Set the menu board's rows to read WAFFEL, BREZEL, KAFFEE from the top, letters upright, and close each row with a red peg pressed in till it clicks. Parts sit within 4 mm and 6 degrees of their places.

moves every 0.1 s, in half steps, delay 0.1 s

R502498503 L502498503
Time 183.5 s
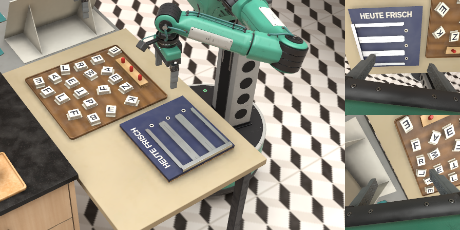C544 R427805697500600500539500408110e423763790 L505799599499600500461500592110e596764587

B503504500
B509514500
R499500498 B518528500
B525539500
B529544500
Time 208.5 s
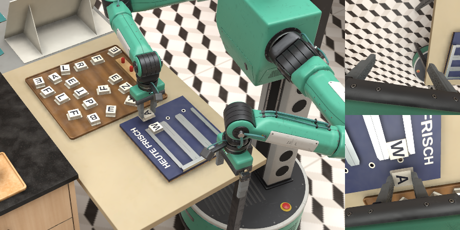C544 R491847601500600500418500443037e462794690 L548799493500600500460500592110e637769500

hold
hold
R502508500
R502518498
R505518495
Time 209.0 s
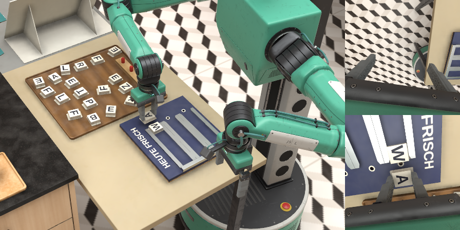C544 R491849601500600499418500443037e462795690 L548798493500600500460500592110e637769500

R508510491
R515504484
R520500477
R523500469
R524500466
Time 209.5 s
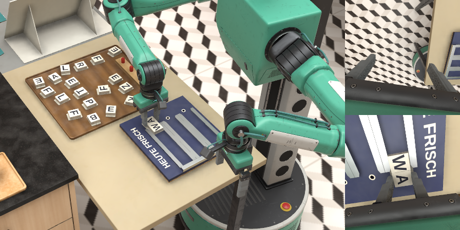C544 R495851596500600499418500443037e464796683 L548798493500600500460500592110e637769500

R521500473
R515500484498500500512
R507500495
hold
hold
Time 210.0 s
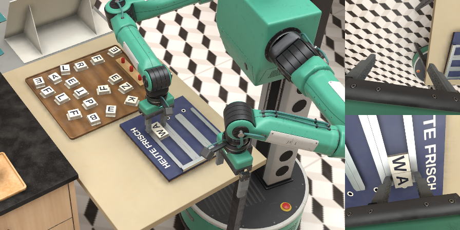C544 R498851591500600499418500443049e465797679 L548799493500600500460500592110e637769500

R502496502
hold
hold
hold
R500486502
R499474504
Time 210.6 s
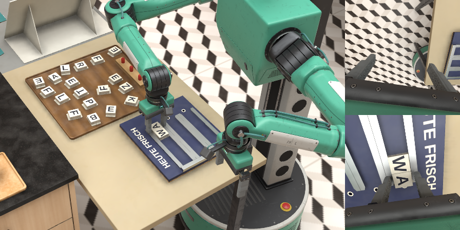C544 R498850591500600499418500443049e465796679 L548798493500600500460500592110e637769500

R489476514500502502500
R477486529502506500500
R452494555500512500500
R430496577500516500500
R420498588500518500500
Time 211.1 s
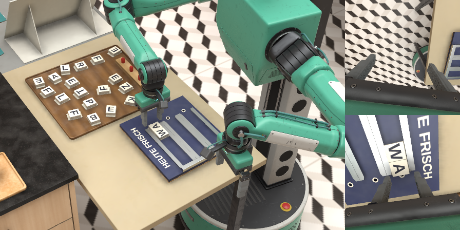C544 R491847599500600499414499448049e462794691 L548799493500600500460500592110e637769500

R420498590500518500500
R422500588500518500500
R422498588500518500500
R422498588500520500500
R420500588502520500500
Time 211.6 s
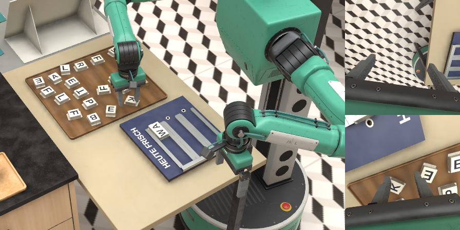C544 R467847624500600498406499465049e460793718 L548798493500600500460500592110e638769500

R420500588502518500500
R423500584500518500500
R442504565500514500500
R464508543500508500500
R485506518
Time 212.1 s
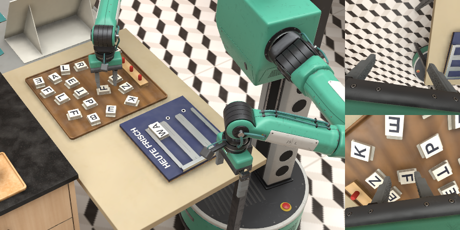C544 R451848642500600499403500478049e463792736 L548798493500600500460500592110e638769500

hold
hold
hold
R502514502500502500500
R500530500
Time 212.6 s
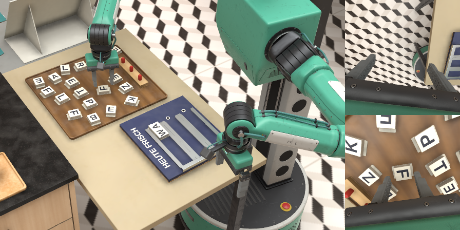C544 R450849643500600499402500479049e463793736 L548798493500600500460500592110e638769500

R500532500e499508492
R502522500
hold
R502502502
hold
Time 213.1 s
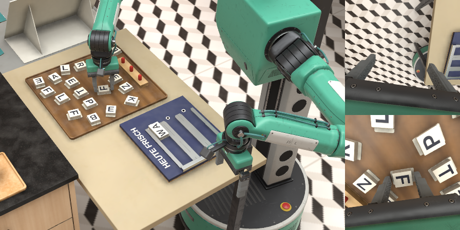C544 R450855643500600499402500479049e463794735 L548798493500600500460500592110e638769500

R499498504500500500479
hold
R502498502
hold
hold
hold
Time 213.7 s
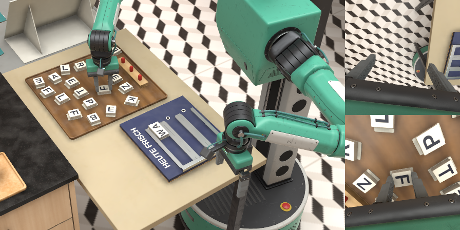C544 R450855643500600499402500479037e463794735 L548798493500600500460500592110e638769500

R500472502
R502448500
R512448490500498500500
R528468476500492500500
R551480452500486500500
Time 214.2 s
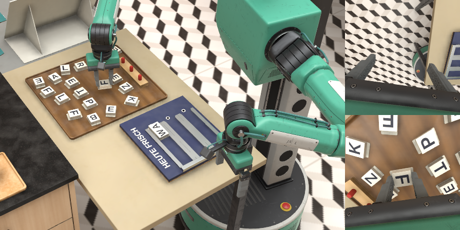C544 R452846640500600499403500477038e462791733 L548798493500600500460500592110e638769500

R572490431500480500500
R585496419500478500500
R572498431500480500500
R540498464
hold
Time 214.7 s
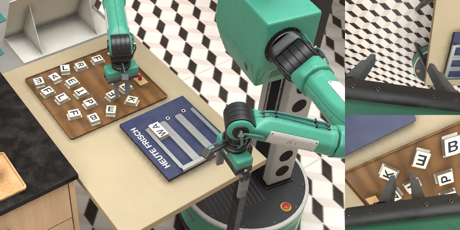C544 R469845623500600500408500461028e459792716 L548799493500600500460500592110e637769500

hold
R479506527498482500521
R459514548498464500500
R447518560498456500500 L502498502
R450516556500458500500
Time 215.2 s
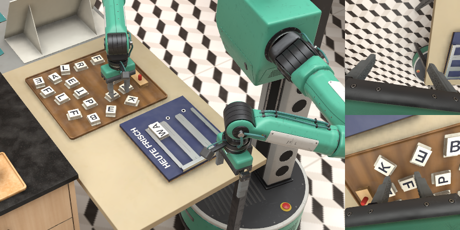C544 R462847631500600499418500443049e460792725 L548798493500600500460500592110e638769500

R469510537500472500500
hold
hold
hold
R500512500500502502500
